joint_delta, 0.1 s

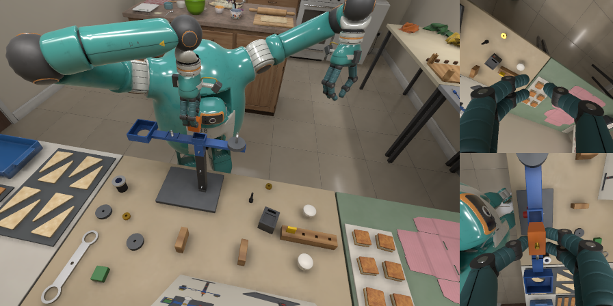R joints 124 62 -70 124 129 -92 121, 265 -94 380, 1 0 -100, 86 -51 1, 17, tips 0 -17 145, 12 18 146, -12 17 146. L joints 150 102 -108 116 116 -99 -49, 335 353 423, 21 1 -98, 0 100 1, 19, tips 0 19 145, 12 -18 147, -12 -17 146. Torso joints 486. Base. Camera 796 -199 805, -63 27 -73, 35 93 4

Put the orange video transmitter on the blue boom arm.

R491501497512491512503485t500522489i500484494m500483493 L501502501501500499500500t500500500i500500500m500500500 B500500500
